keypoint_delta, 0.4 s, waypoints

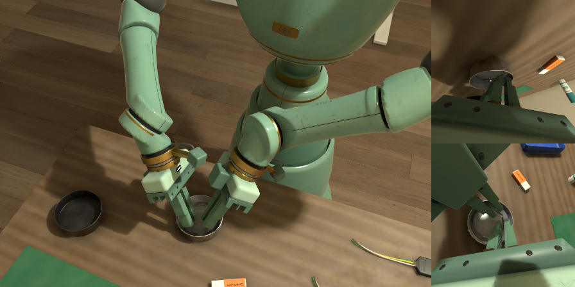R -50 724 400, 33 82 -46, -34 -35 -87, 7. L -9 721 397, -49 79 -36, 20 -30 -93, 7. Camera 1560, 0 78 63, 100 0 0

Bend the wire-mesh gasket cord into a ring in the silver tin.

R527428501476521543476526532 L612428496502498495500501503
